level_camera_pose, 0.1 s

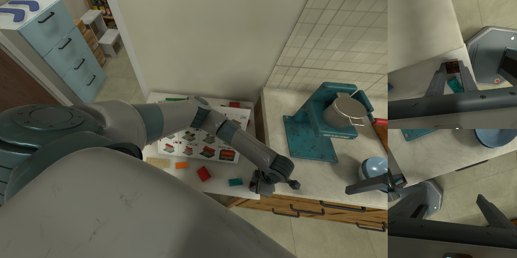R 514 489 51, 0 100 0, 83 0 -56, 128. L 274 763 160, 0 100 0, -32 0 -95, 31. Base. Head 34 58. Camera 799, 0 85 52, 100 0 0
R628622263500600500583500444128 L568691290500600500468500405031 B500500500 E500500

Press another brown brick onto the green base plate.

L569676293500600500475500403000
